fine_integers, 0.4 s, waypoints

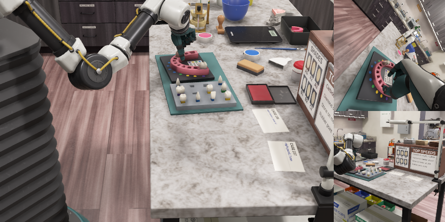R 538 -330 94, 18 -11 -98, 77 63 7, 17, tips 15 25 124, 15 69 126, 7 43 74, -10 41 64, -21 39 59. Base. Camera -489 -1150 706, 64 55 -54, 66 -75 1
53785,-33023,9377,12680,26448,-378,1651,1488,2467,12423,1504,6936,12556,662,4300,7393,-1021,4121,6419,-2114,3886,5906,0,0,0

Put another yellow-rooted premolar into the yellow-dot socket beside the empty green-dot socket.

46759,-39083,9369,21208,21276,-734,1632,1537,2487,12423,1493,6908,12565,658,4314,7422,-1019,4015,6573,-2096,3873,5971,3,5,-1
